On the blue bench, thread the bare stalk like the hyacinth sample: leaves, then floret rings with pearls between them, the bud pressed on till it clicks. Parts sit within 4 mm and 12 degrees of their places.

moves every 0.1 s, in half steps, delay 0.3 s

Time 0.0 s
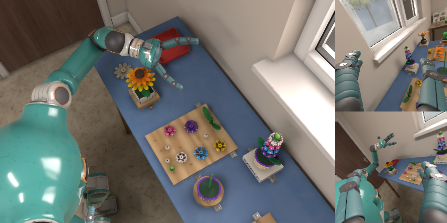C561 R457718289525508597587542474126t500425646i512574647m488574647e400764199 L503710404593507465465542416126t500575645i512426647m488426647e419758471

hold
R498494500e512508503 L500494500e496488503
R498480500e531512510 L498478500e487466506
R496462500500500498500e542504515 L496458500500500498500e481444508
R496450500e544490516 L496444500e479432507
R498446500500500498500e542480515 L496442500500500498500e483430506
R500452500e531476514 L498452500e486442502
R500456498e523474513 L500458500e486448500
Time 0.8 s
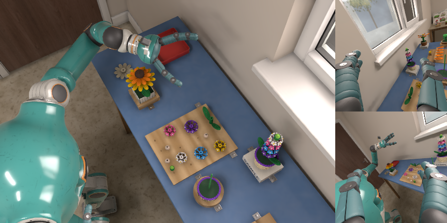C561 R457712289525507597587542474126t500425646i512574647m488574647e406766201 L502704404593506465466543417126t500575645i512426647m488426647e417751472

R500460498e518476514 L500462500e484452500
R500464500e518478518 L502464500e484452500
R502474500500500502500e513484522 L504478500500500502500e482460498
R506490501500500504500e509498523 L506498501500500504500e484474498
R506504501e508506515 L506508501
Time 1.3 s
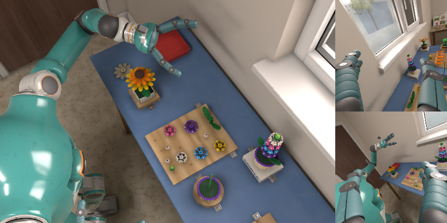C561 R456699289525507597588541475126t500425646i512574647m488574647e414759205 L501691404593505465466543417126t500575645i512426647m488426647e413734473

Re505506505
L500500500
R498494500
hold
B499498505
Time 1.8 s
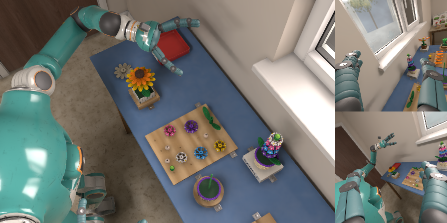C561 R457698289525508597587543475126t500425646i512574647m488574647e416759210 L503690404593507465465542416126t500575645i512426647m488426647e410729472

B497492517
B495484533
B494477547
B492472558
B491469566
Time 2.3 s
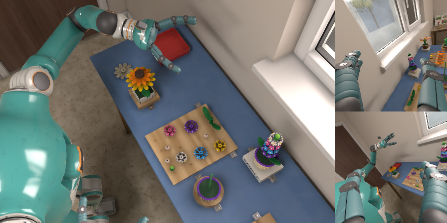C561 R458697291521508597588543477126t500425646i512574647m488574647e419758209 L500690407594507468468542415126t500575645i512426647m488426647e407729472

B491467571
B491466572
B491467568
B492470561
B493476552
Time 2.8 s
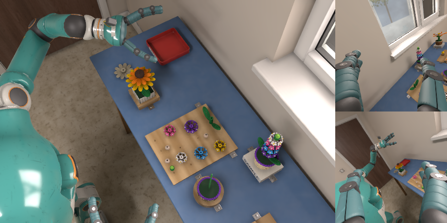C561 R465697295498508600590543499126t500425646i512574647m488574647e444758206 L478690417599507491488542410126t500575645i512426647m488426647e374729460

B495482539
B497489524
B499496509
hold
hold
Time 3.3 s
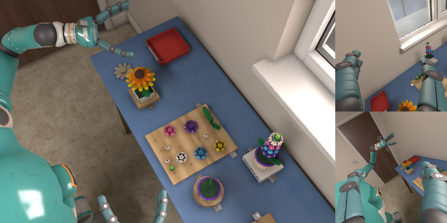C561 R470697299479507597589543516126t500425646i512574647m488574647e468758209 L459690422599507510506542410126t500575645i512426647m488426647e346729442

hold
hold
hold
hold
L500502500t500499500i500501500m500501500
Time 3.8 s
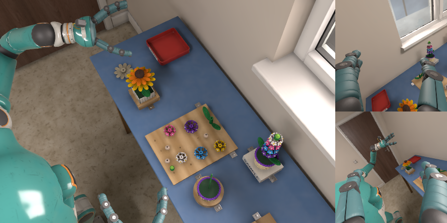C561 R470697300478508597589543517126t500425646i512574647m488574647e470758210 L458690423599507511507542410126t500575645i512426647m488426647e344729441

L508510497500502502500t500491500i500509500m500509500
L517522494501502506500t500488500i500512500m500512500
L525534491503504510500t500489500i500511500m500511500
L532544486502504512500t500492500i500511500m500511500
L540554483502506514500t500493500i500511500m500511500
L544560483504506519500t500494500i500511500m500511500
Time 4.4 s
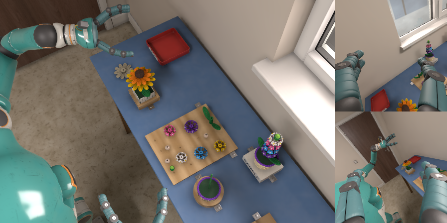C561 R470697299478508597589543517126t500425646i512574647m488574647e470758210 L460692422599509510505543410116t500567646i512434647m488434647e346729441

L546564484504506519500t500494500i500511500m500511500
L547564480504508519500t500494500i500511500m500511500
L549566480503508521500t500493500i500511500m500511500
L549564482503506521500t500492500i500511500m500511500
L547566482502506518500t500491500i500512500m500512500
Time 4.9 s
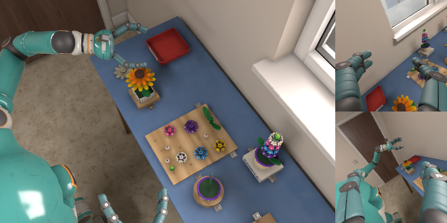C561 R470697299478508597589543517126t500425646i512574647m488574647e470758210 L470707418597523506494545411088t500556646i512451647m488451647e355731441

L547566482502506516500t500491500i500512500m500512500
L549566482504506517500t500491500i500512500m500512500
L549566482504506517500t500490500i500513500m500513500
L549566480504506517500t500488500i500506500m500506500
L547566480504506517500t500488500i500506500m500506500
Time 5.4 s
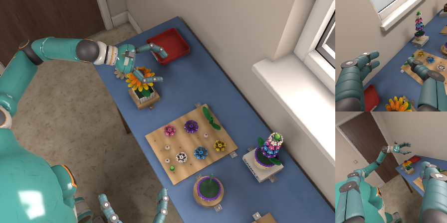C561 R470697299478508597589543517126t500425646i512574647m488574647e470758210 L483725413592539500481545413059t500544646i512468647m488468647e368735440

L547566482502506518500t500487499
L549566482502506518500t500497499i500504499m500504499
L549564482504506517500t500490497i500509497m500509497
L547566482504506517500t500497500i500501500m500501500
L547566480502506516500t500493498i500504499m500504499
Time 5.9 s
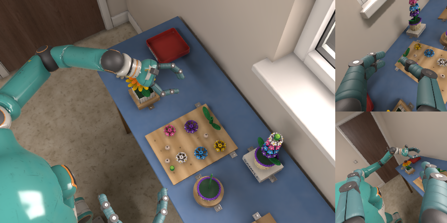C561 R470697299478508597589543517126t500425646i512574647m488574647e470758210 L496744408584554497469544416030t500527646i512480647m488480647e382738435

L549566480504506519500t500500501i500497501m500497501
L549564482504506519500t500498500i500501500m500501500
L549564482504506519500t500500501i500497501m500497501
L547564482504508519500t500500501
L545560481504508517500
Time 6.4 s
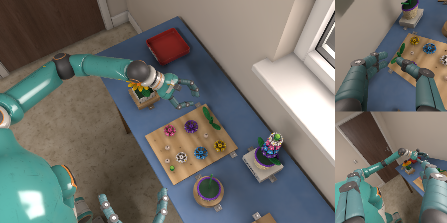C561 R470697299478508597589543517126t500425646i512574647m488574647e470758210 L509762403574567494457540419018t500519644i512485646m488485646e397740427

L540554483502506514500
L534548486502504512500
L526538489503502510500
L519524492501502506500
L508512497501500504500
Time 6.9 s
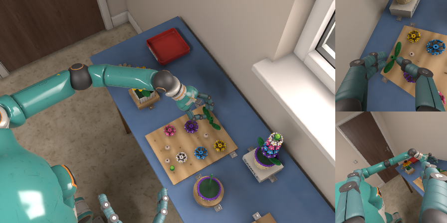C561 R470697299478508597589543517126t500425646i512574647m488574647e470758210 L522779398562578491445534424021t500520646i512482647m488482647e412740415

L502504500
L500500500500500500500
hold
hold
hold
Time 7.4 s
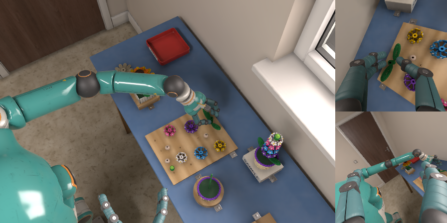C561 R470697299478508597589543517126t500425646i512574647m488574647e470758210 L526785396557582491442532425021t500520646i512482647m488482647e418739408

hold
L501510506
L503522510
L503528508
L503528506
L501528504
L501524504
hold
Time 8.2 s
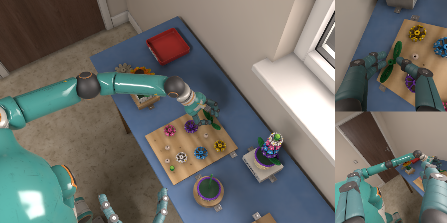C561 R470697299478508597589543517126t500425646i512574647m488574647e470758210 L526788398557582491442532425021t500520646i512482647m488482647e419740407

L500504500
hold
hold
Lt500493500m500507499
hold
Lm500507499
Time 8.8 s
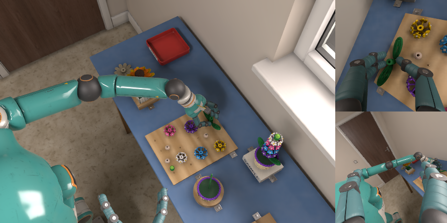C561 R470697299478508597589543517126t500425646i512574647m488574647e470758210 L527793399557582491442532425021t500520646i512482647m488482647e419742406

Lm500507499
Lt500497500m500507499
Lt500496499m500507498
Lt500495498m500507498
Lt500494497m500507498
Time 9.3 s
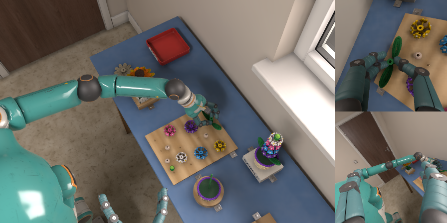C561 R470697299478508597589543517126t500425646i512574647m488574647e470758210 L527793399557582491442532425012t500514646i512482647m488488646e419742406

Lt500493497
Lt500493497
L500500500
hold
hold
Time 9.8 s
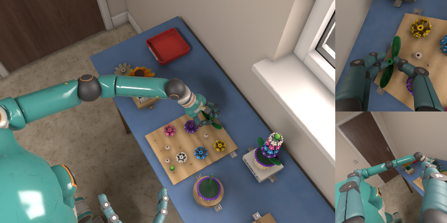C561 R470697299478508597589543517126t500425646i512574647m488574647e470758210 L527793399557582491442532425010t500512645i512482647m488488647e419742406

L500494500
L500484500
L500470500
L500460496
L498444482500498500500e501484508
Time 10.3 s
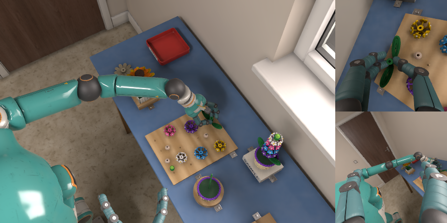C561 R470697299478508597589543517126t500425646i512574647m488574647e470758210 L527792399557582491442532425010t500512645i512482647m488488647e419742406

L495430463e501480508
L491428442500498500500e503478504
L491430428500496500500
L490436420500496500500
L490438416500496500500
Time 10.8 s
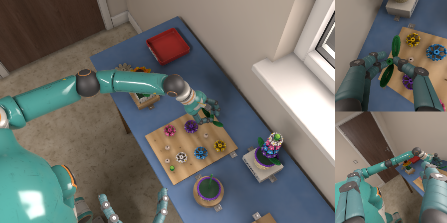C561 R470697299478507597589543517126t500425646i512574647m488574647e470758210 L526778393557582492443532424010t500512645i512482647m488488647e419738408

L491438414500496500500
L491440414500496502500
L493440414500496502500
L493440414500496500500
L491440414500496500500
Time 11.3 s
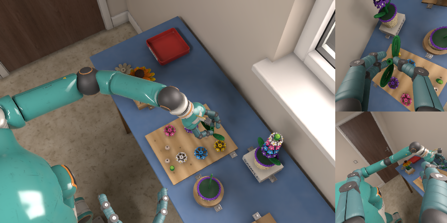C561 R470697299478507597589543517126t500425646i512574647m488574647e470758210 L523761371557582494446532422010t500512645i512482647m488488647e423731405

L488440416500496500500
L490442422500496500500
L490448432e520470452
L494460451500498500500
L496474467
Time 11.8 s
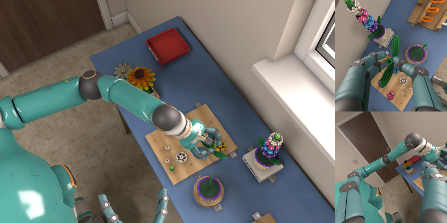C561 R470697299478507597589543517126t500425646i512574647m488574647e470758210 L521745348557582497449532420010t500512645i512482647m488488647e430720394

L498488486
L499496496
L500500500
hold
hold
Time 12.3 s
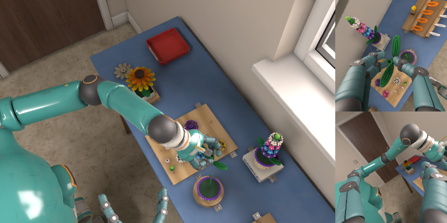C561 R470697299478508597589543517126t500425646i512574647m488574647e470758210 L520737339557582498451532419010t500512645i512482647m488488647e433715386

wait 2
L500502484500506502500
L500506466502512502500
L499508458504514502500
L499508460504514502500
L501510474502510502500
L501514488
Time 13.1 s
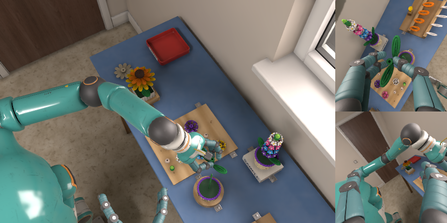C561 R470697299478508597589543517126t500425646i512574647m488574647e470758210 L520737335557582495447532422010t500512645i512482647m488488647e434714384

L500516498
L500516502
L500520502
L500528500
L500542500
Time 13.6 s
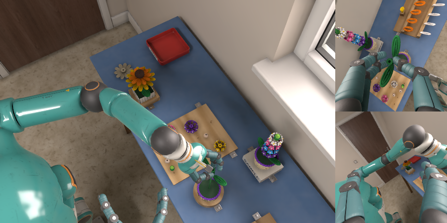C561 R470697299478508597589543517126t500425646i512574647m488574647e470758210 L520741329555583493441532426010t500512645i512482647m488488647e435715380

L500552500
L500556500
L500558500
L500558500e496540501
L500556500
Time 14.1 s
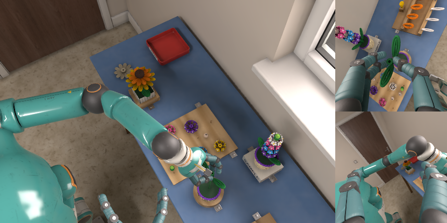C561 R470697299478508597589543517126t500425646i512574647m488574647e470758210 L520750329555583493441532426010t500512645i512482647m488488647e434720382

L498556500
L498556500
L500558498
L500558500
L500548500
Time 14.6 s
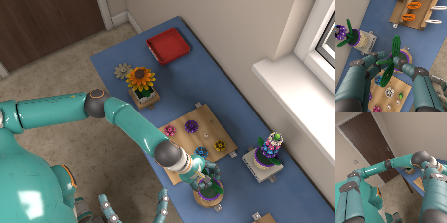C561 R470697299478508597589543517126t500425646i512574647m488574647e470758210 L520765329555583493441532426010t500512645i512482647m488488647e433730383

L500538500
L500520500
hold
hold
Lt500501500m500506498
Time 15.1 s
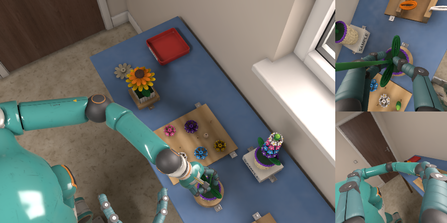C561 R470697299478508597589543517126t500425646i512574647m488574647e470758210 L520779329555583493441532426010t500512645i512482647m488488647e432737382

Lt500501500m500502499
Li500499500m500499500
Lt500501500i500497500m500498500
Lt500503500i500496500m500497500
Lt500504500i500495500m500496500
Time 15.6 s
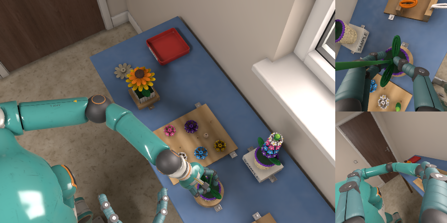C561 R470697299478508597589543517126t500425646i512574647m488574647e470758210 L520780329555583493441532426011t500513645i512482647m488488647e431737382

Lt500507500i500496500m500491499
Lt500506500i500499500m500494499
Li500502500
Lt500502500
hold
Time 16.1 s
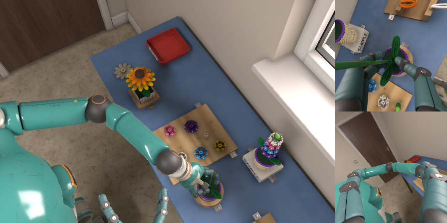C561 R470697299478507597589543517126t500425646i512574647m488574647e470758210 L520780329555583493441532426021t500518645i512477647m488482647e431737382

hold
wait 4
L497484506t500509500i500492500m500492500
L492468515t500517500i500484500m500484500
L481458536
L468460561498502502500e478498566
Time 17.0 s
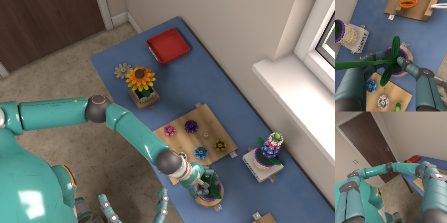C561 R470697299478508597589543517126t500425646i512574647m488574647e470758210 L519780329555583493441532426027t500522646i512479647m488478646e431737382

L461474584492504503500
L462492598487506504500
L473506605488506502500
L483516607490504503500
L493524606494502503500
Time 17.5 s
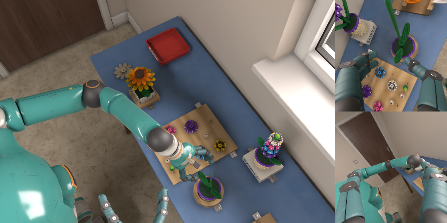C561 R470697299478507597589543517126t500425646i512574647m488574647e470759210 L512771344554584489439529426058t500538645i512463647m488463646e427736396

L497530604494502501500
L499540603492504501500
L498548598490504503500
L497552590487504504500e470528516
L496550580487506504500
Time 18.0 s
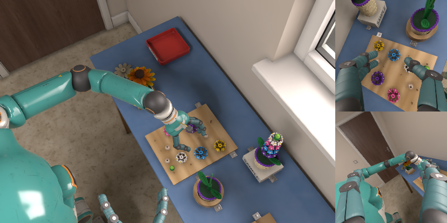C561 R470697299478507597589543517126t500425646i512574647m488574647e470758210 L508777372552583480436522426058t500539645i512463647m488463646e413740414

L497540558490506503500
L499524538
L500514518498500500500
hold
hold
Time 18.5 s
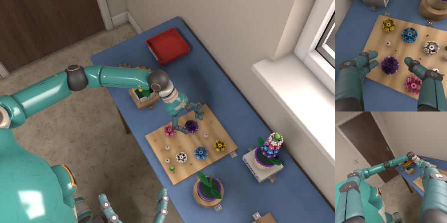C561 R470697299478508597589543517126t500425646i512574647m488574647e470758210 L507789393548582469432512427058t500539645i512463647m488463646e405746419

hold
L500500500
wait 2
L498510500
L498522500
L498530500
L500532500500502502500
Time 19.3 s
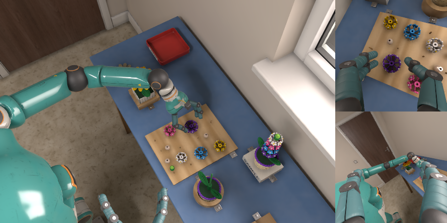C561 R470697299478508597589543517126t500425646i512574647m488574647e470758210 L507790394548582469432512427058t500539645i512463647m488463646e405746419

L500530500
L500524500500500500500
hold
L500504500
hold
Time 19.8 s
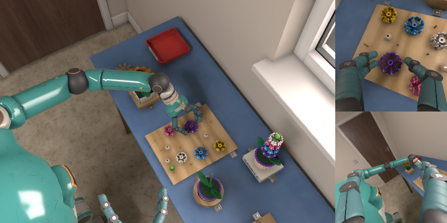C561 R470697299478508597589543517126t500425646i512574647m488574647e470758210 L507797394547582468432511428058t500539645i512463647m488463646e405749417

hold
L500502500
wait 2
Lt500492500i500508500m500508500
Lt500498500i500502500m500501500
L500502500t500494499i500504499m500504499
Lt500490498i500507499m500508499
L500502500t500488498i500509499m500510499
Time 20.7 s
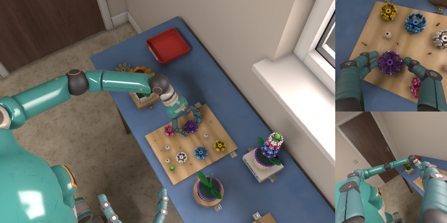C561 R470697299478508597589543517126t500425646i512574647m488574647e470758210 L507798394547582468432511428053t500536646i512466647m488466647e405750417

Li500508499m500510499
Lt500490498i500506499m500512498
Lt500490498m500513498
L500492500
L500474500
